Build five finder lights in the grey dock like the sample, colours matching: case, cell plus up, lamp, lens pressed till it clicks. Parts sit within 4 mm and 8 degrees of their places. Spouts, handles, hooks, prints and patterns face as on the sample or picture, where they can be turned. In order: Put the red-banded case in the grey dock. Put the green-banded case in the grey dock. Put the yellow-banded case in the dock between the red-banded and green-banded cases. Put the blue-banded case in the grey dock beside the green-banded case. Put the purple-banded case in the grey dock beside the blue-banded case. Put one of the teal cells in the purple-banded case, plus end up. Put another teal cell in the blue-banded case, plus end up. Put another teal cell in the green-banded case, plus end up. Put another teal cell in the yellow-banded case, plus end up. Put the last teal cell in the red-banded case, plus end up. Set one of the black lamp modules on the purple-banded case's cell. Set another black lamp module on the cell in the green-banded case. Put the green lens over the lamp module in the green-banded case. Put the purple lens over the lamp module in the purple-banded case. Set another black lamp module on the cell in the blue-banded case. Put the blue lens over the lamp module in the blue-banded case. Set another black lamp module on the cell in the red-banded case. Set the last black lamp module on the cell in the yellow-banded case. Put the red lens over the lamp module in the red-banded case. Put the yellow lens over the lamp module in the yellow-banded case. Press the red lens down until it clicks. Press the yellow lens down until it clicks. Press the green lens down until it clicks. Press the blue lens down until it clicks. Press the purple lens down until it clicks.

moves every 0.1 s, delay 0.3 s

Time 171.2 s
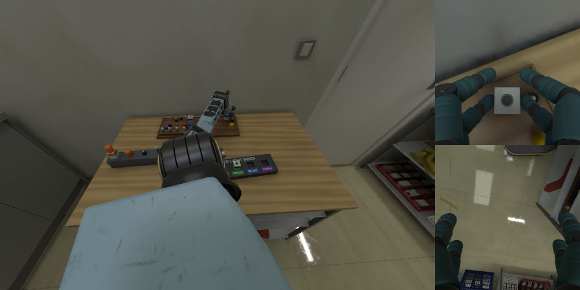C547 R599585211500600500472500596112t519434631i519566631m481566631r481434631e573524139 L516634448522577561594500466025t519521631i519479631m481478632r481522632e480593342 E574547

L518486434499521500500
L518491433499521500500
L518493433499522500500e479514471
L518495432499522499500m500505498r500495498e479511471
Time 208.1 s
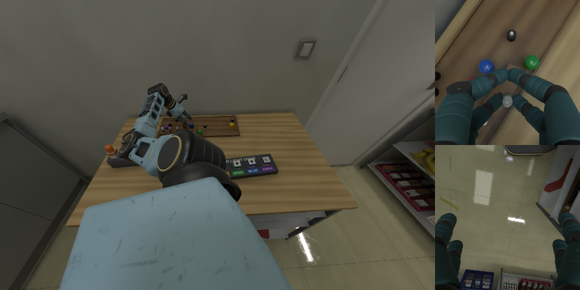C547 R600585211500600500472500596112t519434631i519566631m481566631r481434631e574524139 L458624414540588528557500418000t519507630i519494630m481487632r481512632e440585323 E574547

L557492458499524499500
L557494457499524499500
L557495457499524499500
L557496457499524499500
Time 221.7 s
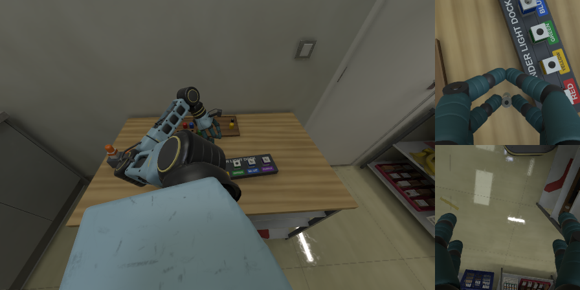C547 R599585211500600500472500596112t519434631i519566631m481566631r481434631e574524140 L500617370546588490479500402000t519504630i519491631m481486631r481512631e439592312 E574547

L543511463500520499500
L532515472500515499500
L519514482499510499500
L509509491i500503498
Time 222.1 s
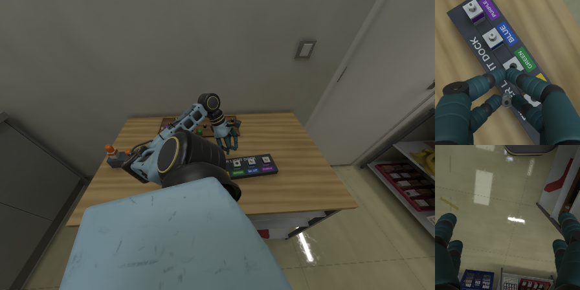C547 R599585211500600500472500596112t519434631i519566631m481566631r481434631e573524140 L518619356542588478453500412000t519504630i519491630m481486631r481512631e442593317 E574547

L503504496500502499500
Lt500498499
Li500503499
hold
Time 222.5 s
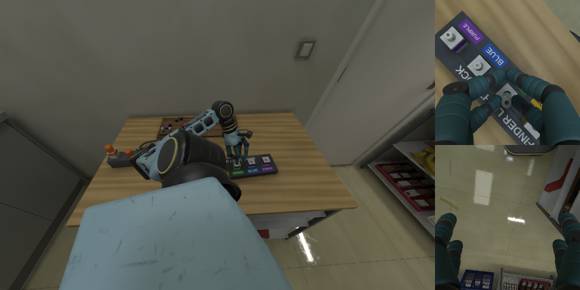C547 R599585211500600500472500596112t519434631i519566631m481566631r481434631e573524140 L526624348539588471441499419000t519504630i519491630m481486631r481512631e445594320 E574547

hold
L498501500
L497502500
hold
L498501500
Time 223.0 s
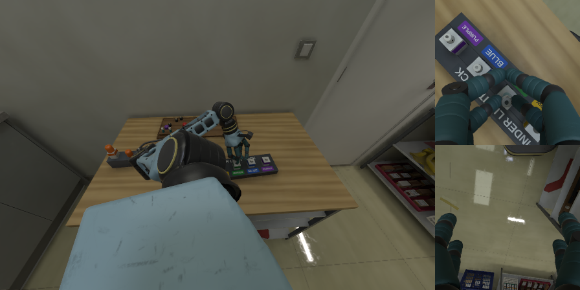C547 R599585211500600500472500596112t519434631i519566631m481566631r481434631e573524140 L526624348539588472441500419000t519504630i519491630m481486631r481512631e445594320 E574547

L499501500
L499503500
L499504499
L499505499
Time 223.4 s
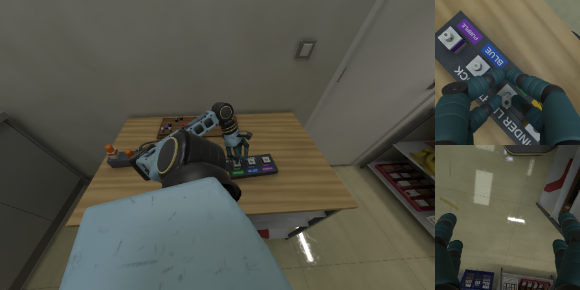C547 R599585211500600500472500596112t519434631i519566631m481566631r481434631e573524140 L526625348539588472441500419000t519504630i519491630m481486631r481512631e445594319 E574547

hold
hold
Li500504499
hold
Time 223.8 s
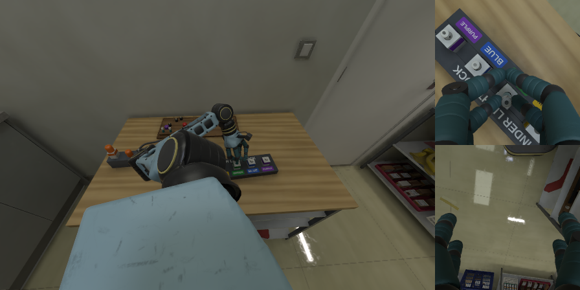C547 R599585211500600500472500596112t519434631i519566631m481566631r481434631e573524140 L526626348539588472441500419000t519504630i519491630m481486631r481512631e445595319 E574547

hold
L499506499
L499513499
L499519499
L499519499
L499514499
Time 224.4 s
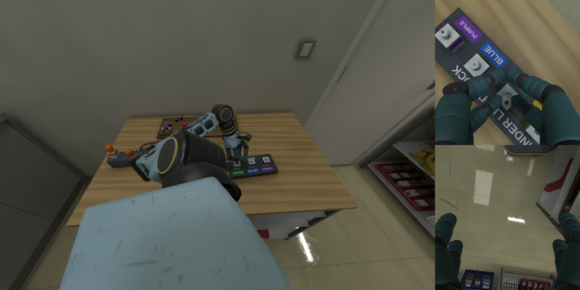C547 R599585211500600500472500596112t519434631i519566631m481566631r481434631e573524140 L526628348539588472441500419000t519504630i519491630m481486631r481512631e445595319 E574547

hold
hold
hold
Lt500500499i500502499m500503499r500497499
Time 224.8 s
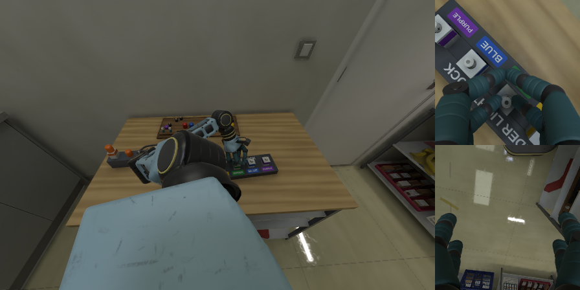C547 R599585211500600500472500596112t519434631i519566631m481566631r481434631e573524140 L526633348539587471441500419000t519504630i519491631m481486631r481512631e445596317 E574547

Lt500507501i500496500m500499500r500502500
Lt500515501i500489500m500494500r500508500
Lt500516501i500487501m500493500r500509500
Lt500510500m500493500r500509500
Lm500494501r500508501
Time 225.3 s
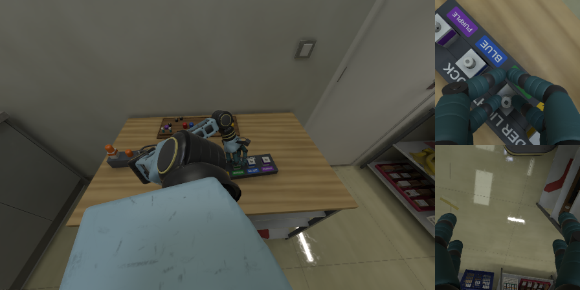C547 R599585211500600500472500596112t519434631i519566631m481566631r481434631e573524140 L526634348539588472441500419002t519508631i519490630m481485631r481513631e445596317 E574547

Li500498500m500495501r500506501
Lm500496501r500502501
L500500499r500499500
hold
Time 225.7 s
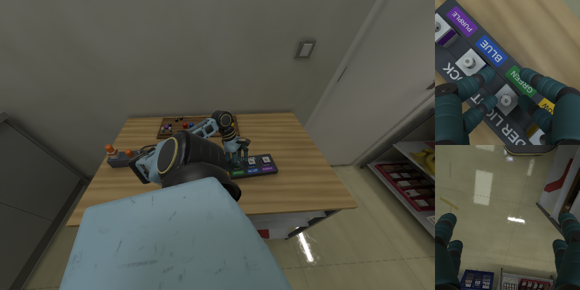C547 R599585211500600500472500596112t519434631i519566631m481566631r481434631e573524140 L526634348539588472441500419026t519521631i519479631m481479631r481522631e445596317 E574547

hold
Lm500499500r500499500
Lm500501500
Lm500502500
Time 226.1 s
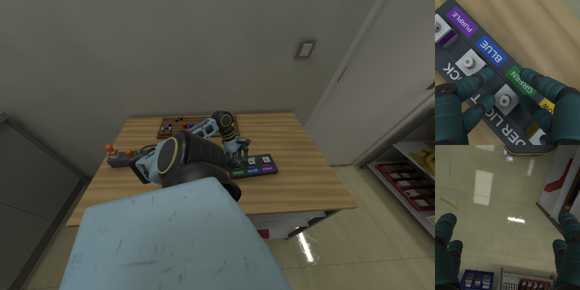C547 R599585211500600500472500596112t519434631i519566631m481566631r481434631e573524140 L526634348539588472441500419026t519521631i519478631m481477631r481522631e445596317 E574547

hold
hold
L496495502500499500500
L491489505500497500500
L481485513500492500500
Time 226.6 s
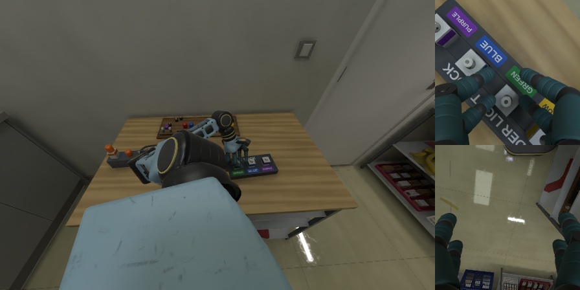C547 R599585211500600500472500596112t519434631i519566631m481566631r481434631e573524140 L526634348539588472441500419026t519521631i519478631m481478631r481522631e445596317 E574547

L470484521500486500500
L460487528500481500500
L454490532500478500500
L452492534500477500500
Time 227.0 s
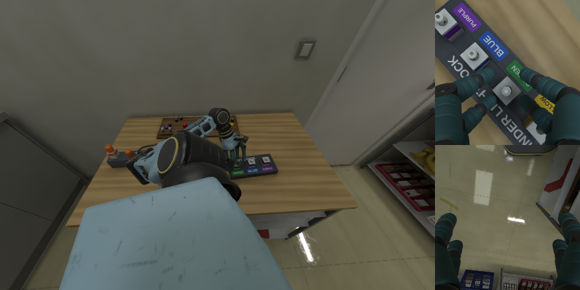C547 R599585211500600500472500596112t519434631i519566631m481566631r481434631e573524140 L522630351540588474445500416026t519521631i519478631m481478631r481522631e443595316 E574547

L451494535500476500500
L451496535500476500500e490495487
L450497535501476501500
L450497535501476501500
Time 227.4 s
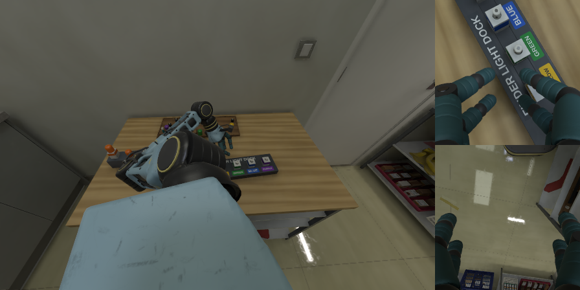C547 R599585211500600500472500596112t519434631i519566631m481566631r481434631e574524140 L508627362546587484467500406026t519521631i519478631m481478631r481522631e440595310 E574547

L450497535501476501500
L450498535500476500500
L450499536500476500500
L450500536500476501500
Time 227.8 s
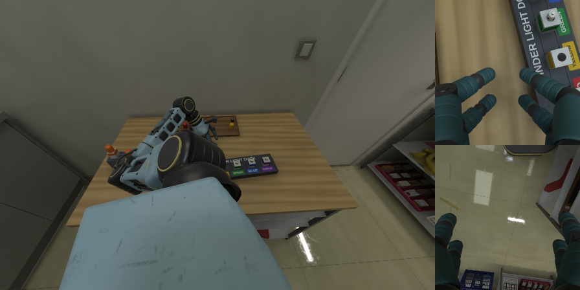C547 R599585211500600500472500596112t519434631i519566631m481566631r481434631e574524140 L492626374549587497494500400026t519521631i519478631m481478631r481522631e437593306 E574547

L450500536501476501500
L449501535501476501500
L449501535501476501500
L449502535501476501500
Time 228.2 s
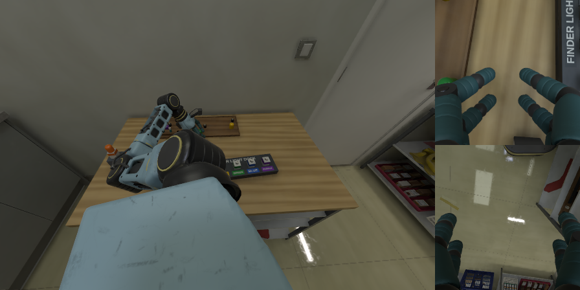C547 R599585211500600500472500596112t519434631i519566631m481566631r481434631e574524140 L476626386548587509521499402026t519521631i519478631m481478631r481522631e436592307 E574547

L449503535501475501500
L450504535501475501500
L450505535501475501500
L450506534500476501500
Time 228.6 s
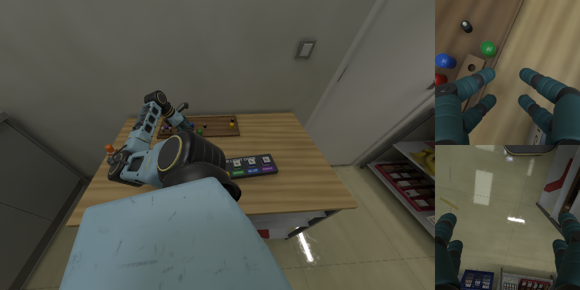C547 R599585211500600500472500596112t519434631i519566631m481566631r481434631e574524140 L459626398543587522546499411026t519521631i519478631m481478631r481522631e436590310 E574547

L451508534500477501500
L458510529501480501500
L468512522501484501500
L480511513501490501500
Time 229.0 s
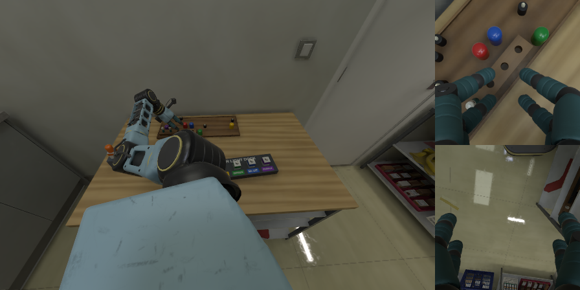C547 R599585211500600500472500596112t519434631i519566631m481566631r481434631e574524140 L442628410536587533569499427026t519521631i519478631m481478631r481522631e437587316 E574547

L489506506
hold
L499500500500499501500
hold
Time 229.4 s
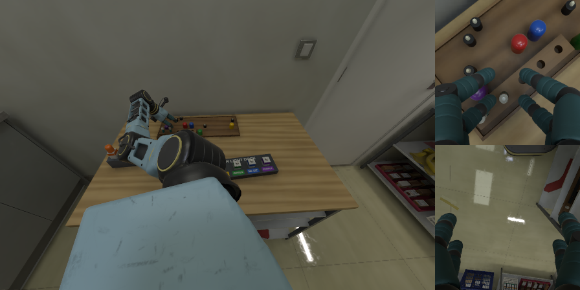C547 R600585211500600500472500596112t519434631i519566631m481566631r481434631e574524139 L432632417530587538580499440026t519521631i519478631m481478631r481522631e439584323 E574547

hold
hold
hold
hold
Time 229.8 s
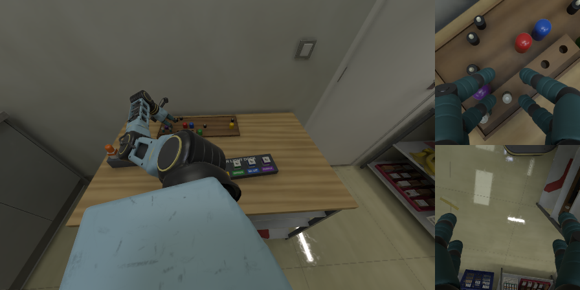C547 R600585211500600500472500596112t519434631i519566631m481566631r481434631e574524139 L431632418529588539581500441026t519521631i519478631m481478631r481522631e440584324 E574547

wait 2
L500504499
L500509499
L500513499
L500513498
L499510498
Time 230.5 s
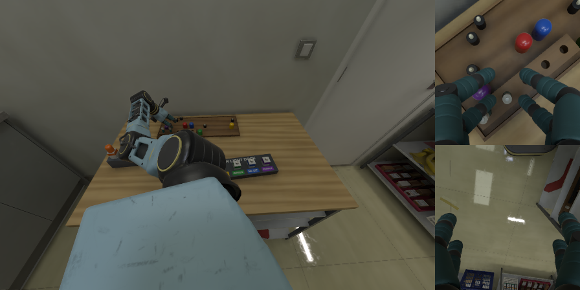C547 R599585211500600500472500596112t519434631i519566631m481566631r481434631e574524140 L431633418529588539581500441026t519521631i519478631m481478631r481522631e440584324 E574547

hold
hold
L500499499
hold
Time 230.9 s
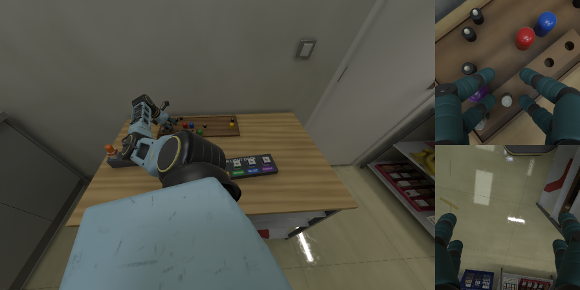C547 R600585211500600500472500596112t519434631i519566631m481566631r481434631e574524139 L431637417529588539581500441026t519521631i519478631m481478631r481522631e441585324 E574547

hold
Lt500495500i500505500m500506500r500495500
L500499500
Lt500495500i500505500r500495500
Lt500495500i500505500m500506500r500495500
Lt500495500i500505500m500506500r500495500
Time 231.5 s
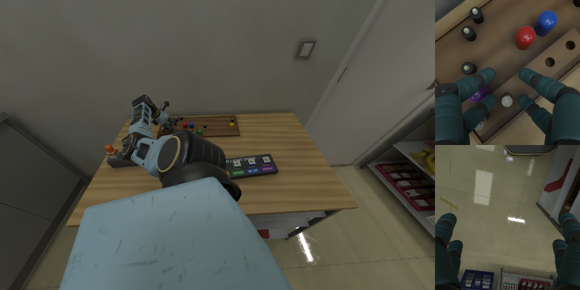C547 R599585211500600500472500596112t519434631i519566631m481566631r481434631e574524139 L431637418529588539581500441022t519519631i519480631m481481631r481520631e441585324 E574547

Lt500495500i500505500m500506500r500495500
Lt500495500i500505500m500506500r500495500
Lt500495500i500505500m500500499r500500499
Lt500495500i500505500m500500499r500500499
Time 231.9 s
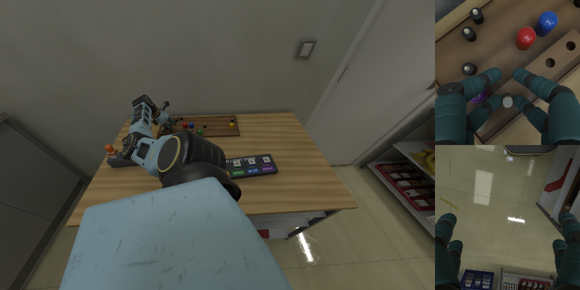C547 R599585211500600500472500596112t519434631i519566631m481566631r481434631e574524140 L431637418529588539581500441010t519512631i519486631m481487632r481514631e441585324 E574547

Lt500495500i500505500
Lt500498500i500503500m500502500r500498500
Lt500497498i500506497m500509497r500492497
Lt500497497i500507496r500491497
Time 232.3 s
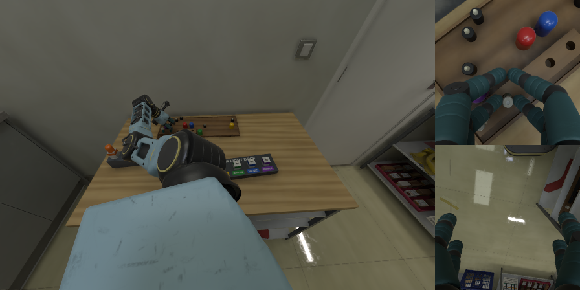C547 R599585211500600500472500596112t519434631i519566631m481566631r481434631e574524140 L431637418529588539581500441000t519507631i519491631m481487631r481515631e441585325 E574547

Lt500498499i500504498m500506498r500494498
Lt500498499
hold
hold
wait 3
